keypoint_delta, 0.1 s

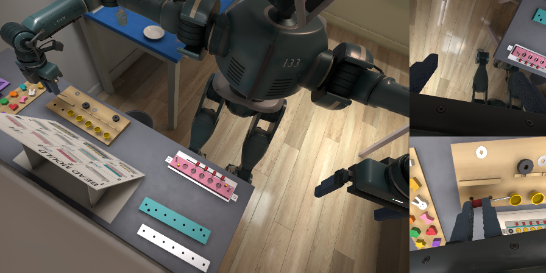R -436 680 531, 0 100 -1, 93 0 -36, 14. L 337 414 109, 1 100 0, -94 1 35, 110. Base. Camera 773, 11 86 49, 99 -13 0

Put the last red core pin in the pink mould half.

R530495486504500490499500511 L500500500 B500500500
